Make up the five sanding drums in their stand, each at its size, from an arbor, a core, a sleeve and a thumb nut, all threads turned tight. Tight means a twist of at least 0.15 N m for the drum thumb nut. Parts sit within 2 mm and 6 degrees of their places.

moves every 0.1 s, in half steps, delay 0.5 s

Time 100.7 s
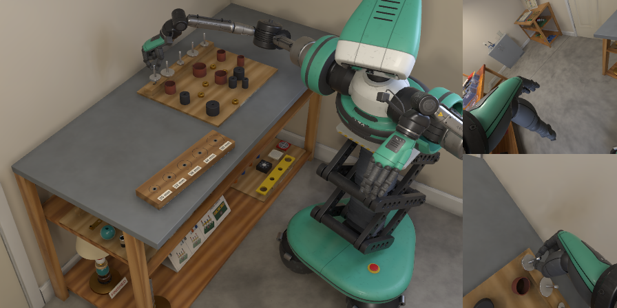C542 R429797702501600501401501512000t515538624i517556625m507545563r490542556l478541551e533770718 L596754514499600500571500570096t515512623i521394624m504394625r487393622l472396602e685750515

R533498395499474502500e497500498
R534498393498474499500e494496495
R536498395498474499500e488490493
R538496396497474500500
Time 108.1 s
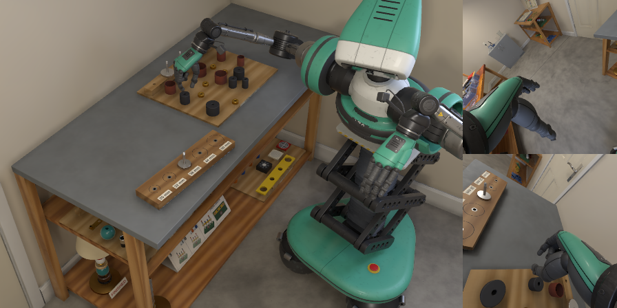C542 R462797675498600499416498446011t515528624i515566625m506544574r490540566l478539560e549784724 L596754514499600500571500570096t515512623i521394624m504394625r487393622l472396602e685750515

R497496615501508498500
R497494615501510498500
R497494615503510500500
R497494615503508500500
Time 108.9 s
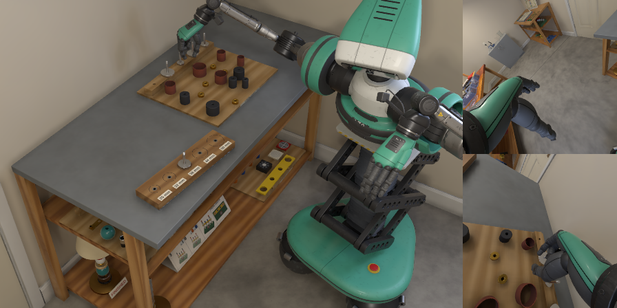C542 R460794723500600499410500457011t515528624i515566625m506544574r490540566l478539560e555786725 L596754514499600500571500570096t515512623i521394624m504394625r487393622l472396602e685750515

R498512600503508500500
R497530565
R497540530
R497528510
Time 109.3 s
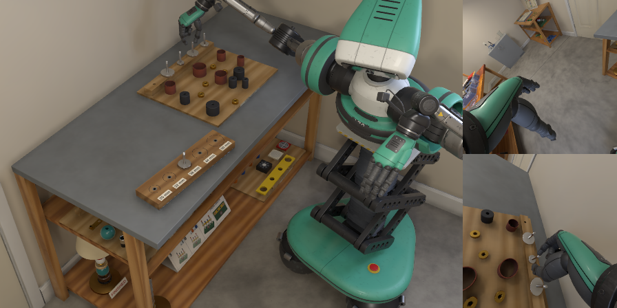C542 R460793747500600499407500463011t515528624i515566625m506544574r490540566l478539560e550780726 L596754514499600500571501570096t515512623i521394624m504394625r487393622l472396602e685750515

hold
R500500500
hold
hold
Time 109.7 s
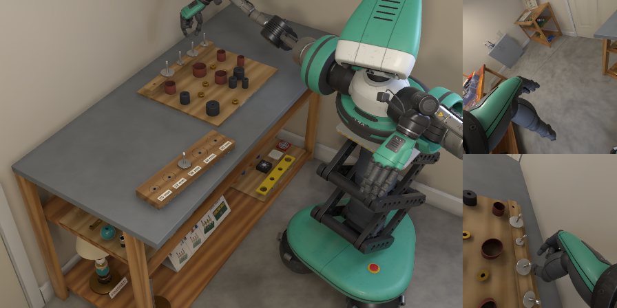C542 R459798764501600500406501466011t515528624i515566625m506544574r490540566l478539560e542771724 L596754514499600500571501570096t515512623i521394624m504394625r487393622l472396602e685750515

hold
hold
R500516500
R500536500503500500500t500504499i500496499m500500499r500500499l501500499
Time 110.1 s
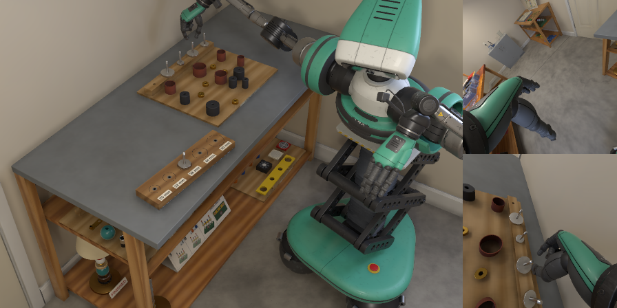C542 R459800764501600501406501467011t515528624i515566625m506544574r490540566l478539560e542772723 L596754514499600500571500570096t515512623i521394624m504394625r487393622l472396602e685750515

R502544501t500501500i500499500m500500501r499500500l501500500
R502538501t500501500i500499500m501500500r500500499
R500522500t500504499i501496499m500500499r500500498l500501499
Rt500499501i500500501m500500501r500500501l500500501
Rt500501500i500499500m499500500r500500501l500500501
Rt500504499i500496499m500500498r500500499l500500499
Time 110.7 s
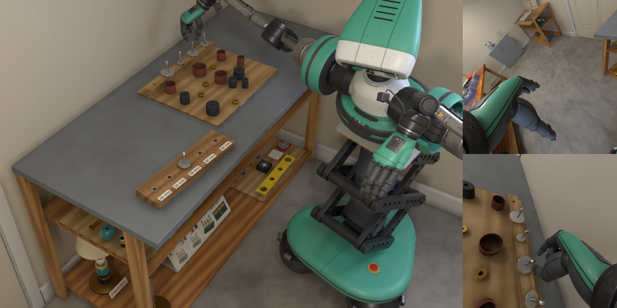C542 R459803765501600502406501467010t515529624i515565625m506544574r490540566l478539559e543773723 L596754514499600500571500570096t515512623i521394624m504394625r487393622l472396602e685750515

Rt500501500i500498500m500501500r500500501l501500500
R503500500t500502501i500498501m500500501r500500501l501500500
Rt500501501i500499501r500500501l500500501
Ri500496500
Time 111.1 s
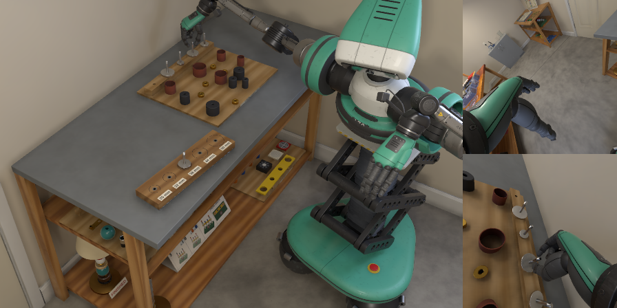C542 R459809765501600502406501467007t515531624i516563625m506543574r490540565l479539559e544776723 L596754514499600500571500570096t515512623i521394624m504394625r487393622l472396602e685750515

Rt500504500i501495500
Rt499504500i500495500
Rt499504500i500495500
Rt500501500i500499500
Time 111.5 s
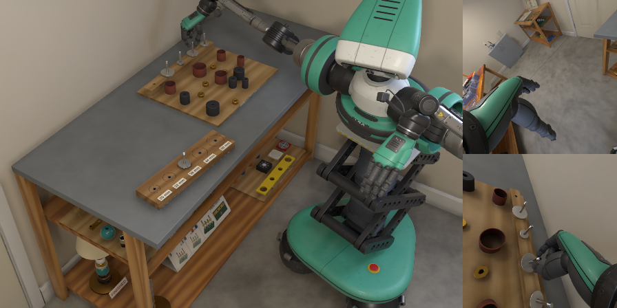C542 R459809765501600502406501467005t515533624i516561626m506544574r490540566l479539560e544776724 L596754514499600500571500570096t515512623i521394624m504394625r487393622l472396602e685750515

Rt501504498i501495498m500500499r500500499l500500499
Rt502509497i502491496m500500497r500500497l501500497
Rt501510496i501490496
R500498500t501510497i501491497m500500497r500500497
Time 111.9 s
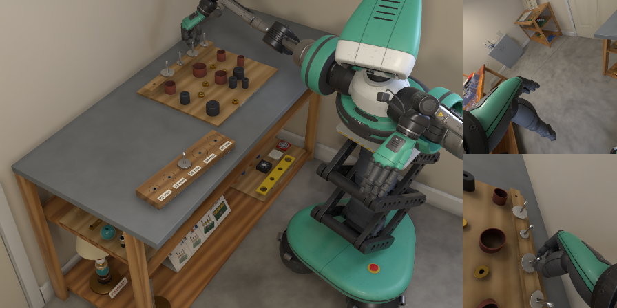C542 R459809765501600502406501467000t515536624i516557626m506543574r490540566l478539560e544776724 L596754514499600500571500570096t515512623i521394624m504394625r487393622l472396602e685750515

R500494500m500500497r500500497l501500497
R500480500m500500497
R501462498m500500497r500500497
R503452482m500500497r500500497l500500498
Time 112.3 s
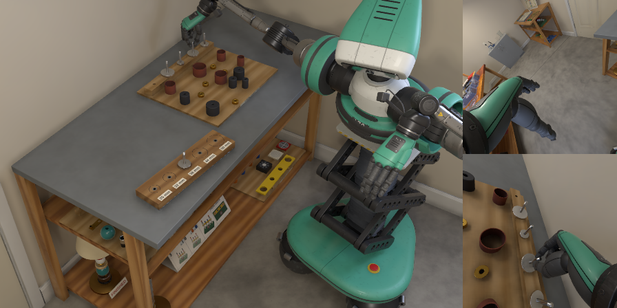C542 R459809765501600502406501467000t515537624i517555625m506543572r490540564l479539558e544776724 L596754514499600500571500570096t515512623i521394624m504394625r487393622l472396602e685750515

R505452466
R506464462500502500500m500500497r500501497l500501498
R502474467
R502488481m500500497l500501499
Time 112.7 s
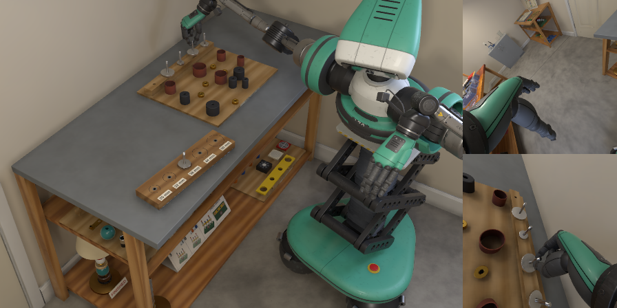C542 R459806765500600502406501467000t515537624i516555625m506544569r490540561l479539555e544776724 L596754514500600500571500570096t515512623i521394624m504394625r487393622l472396602e685750515

R500496493
Rm500501498r499501499l500501499
hold
R501498496
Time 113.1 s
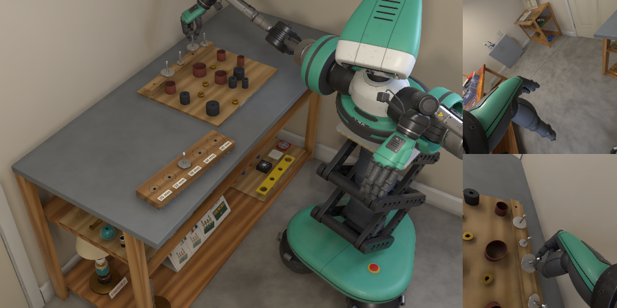C542 R460798758500600502405501467000t515537624i516555625m506544566r490540558l479540553e547777725 L596754514499600500571500570096t515512623i521394624m504394625r487393622l472396602e685750515

R503498472499500502500r500502499l500501499e521512506
R506498445
R511500416
R511500398499502502500
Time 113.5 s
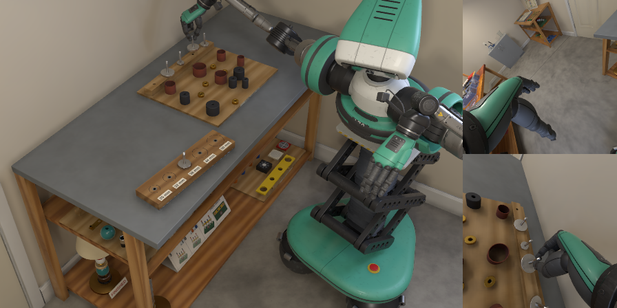C542 R460797757500600502405501467000t515537624i516555625m506545563r490541557l479541552e548778725 L596754514500600500571500570096t515512623i521394624m504394625r487393622l472396602e685750515

R511500391
R511500388
R511500388500502500500
R512500390e520514500
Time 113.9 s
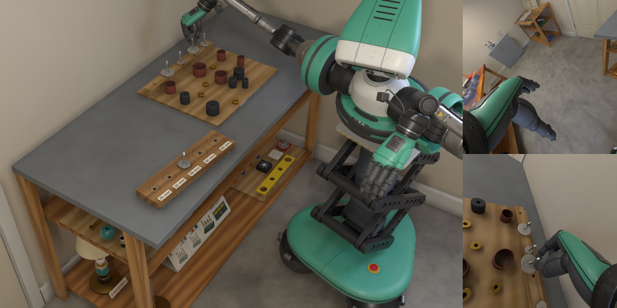C542 R461797749500600502405500467000t515537624i516555625m506545563r490543556l478542551e551780726 L596754514500600500571500570096t515512623i521394624m504394625r487393622l472396602e685750515

R511498391497502500500e514508501
R511500391497502500500
R511500391
R511500391499502502500
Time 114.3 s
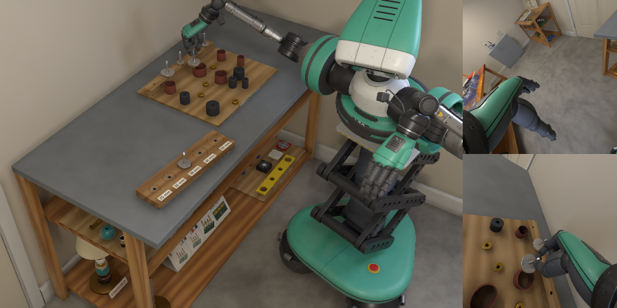C542 R463798727499600502405500468000t515537624i516555625m506545563r490543556l478542551e559788726 L596754514500600500571500570096t515512623i521394624m504394625r487393622l472396602e685750515

R511498391
R511500391499502502500
R511500391e471482498
R512500390e466476499
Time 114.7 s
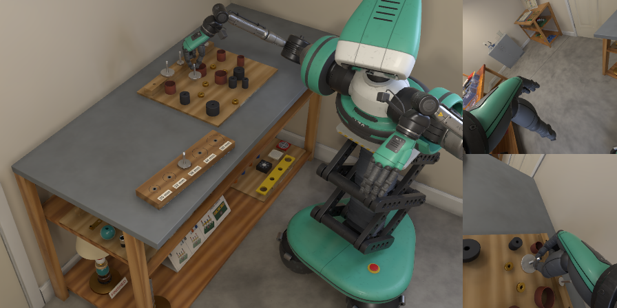C542 R466798704499600502405499470000t515537624i516555625m506545563r490543556l478542551e562791726 L596754514500600500571500570096t515512623i521394624m504394625r487393622l472396602e685750515

R512498390499502502500
R511500391
R511498391
R511500391499502502500
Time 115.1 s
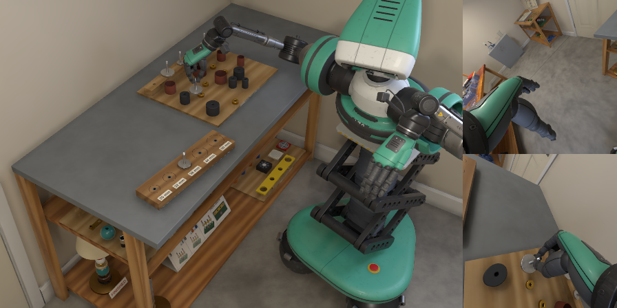C542 R468799682498600502404498472000t515537624i516555625m506545563r490543556l478542551e559791725 L596754514500600500571501570096t515512623i521394624m504394625r487393622l472396602e685750515

R512498390
R511500391
R512498390499502502500
R511500391
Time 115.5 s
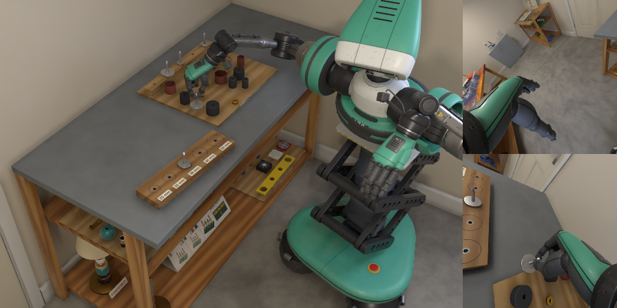C542 R471799659497600502404498473000t515537624i516555625m506545563r490543556l478542551e550785724 L596754514499600500571500570096t515512623i521394624m504394625r487393622l472396602e685750515

R511500398
R509502412497502500500
R507514438
R505526464
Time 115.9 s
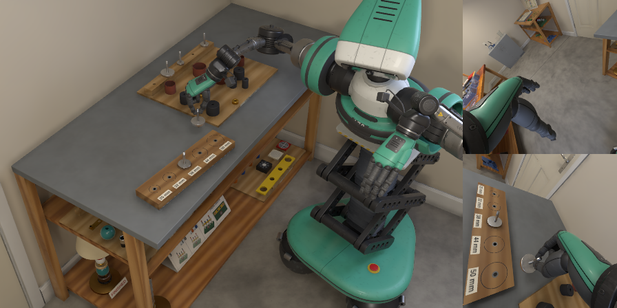C542 R474799636496600502404497474000t515537624i516555625m506545563r490543556l478542551e536776719 L596754514499600500571501570096t515512623i521394624m504394625r487393622l472396602e685750515

R502520484
hold
hold
hold
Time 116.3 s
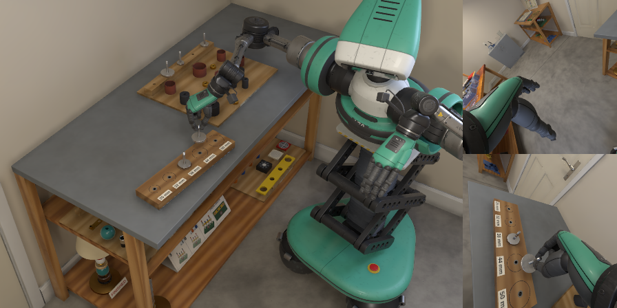C542 R476800616496600501403496475000t515537624i516555625m506545563r490543556l478542551e521763708 L596754514500600500571500570096t515512623i521394624m504394625r487393622l472396602e685750515

hold
hold
hold
R503504500
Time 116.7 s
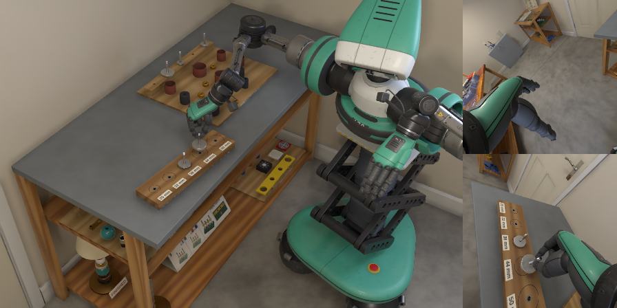C542 R476804613496600501403496475000t515537624i516555625m506545563r490543556l478542551e519759704 L596754514500600500571500570096t515512623i521394624m504394625r487393622l472396602e685750515

R503510500499500502500t503509497
R501512498
R500512500
R500510500
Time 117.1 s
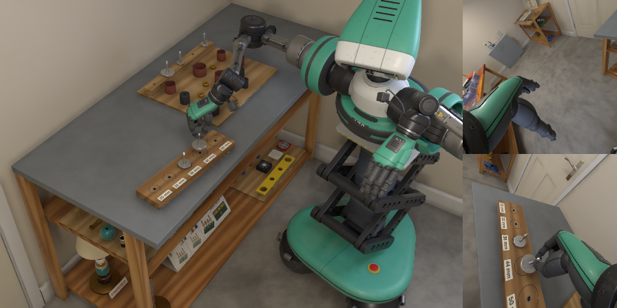C542 R476804613496600500403496475000t515537624i516555625m506545563r490543556l478542551e519760704 L596754514499600500571500570096t515512623i521394624m504394625r487393622l472396602e685750515

R500510500
hold
hold
hold
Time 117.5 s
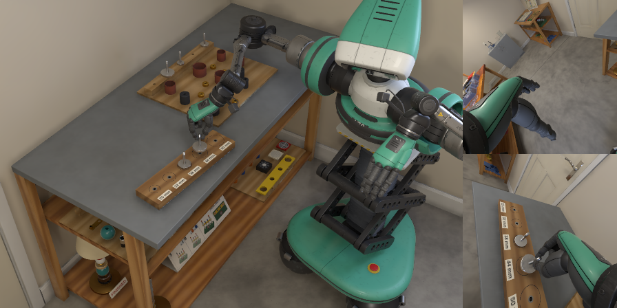C542 R476806613495600500403495475000t516537624i516555625m506545563r490543556l478542551e519760704 L596754514499600500571500570096t515512623i521394624m504394625r487393622l472396602e685750515

hold
hold
Rt501509497
hold
